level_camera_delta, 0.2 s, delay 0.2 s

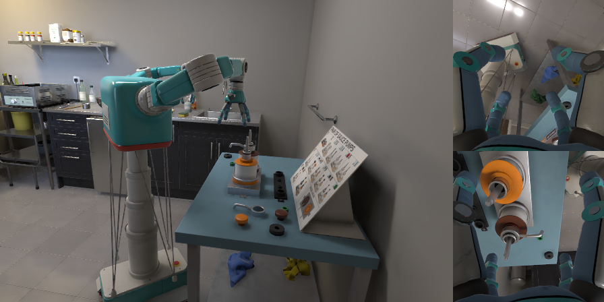R 41 201 1085, -1 100 0, -52 0 86, 126, tips 0 -73 123, 72 0 123, 0 72 123, -72 0 123. L -259 218 1815, 0 100 0, 50 0 86, 70, tips 0 42 123, 41 0 123, 0 -41 123, -42 0 123. Base. Camera 500, 1 29 96, 100 -4 0

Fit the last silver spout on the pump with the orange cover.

R515506459500483500481t500512500i488500500m500488500r512500500 L500500500500500500500t500500500i500500500m500500500r500500500
